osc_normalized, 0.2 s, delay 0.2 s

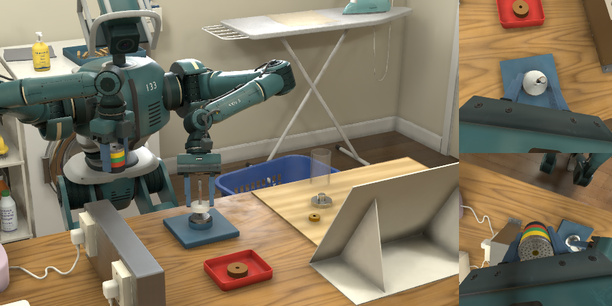R 432 -154 201, 0 -1 -100, -50 87 -1, 47. L 499 40 82, 51 -22 -83, -39 -92 0, 47. Base. Camera 2027 -637 902, -83 41 -38, 45 89 0

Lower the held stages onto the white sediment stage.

[0.000, 0.000, 0.000, 0.000, 0.000, 0.000, 0.28, 0.001, 0.006, -0.026, 0.000, 0.000, 0.000, 0.22, 0.000, 0.000, 0.000]
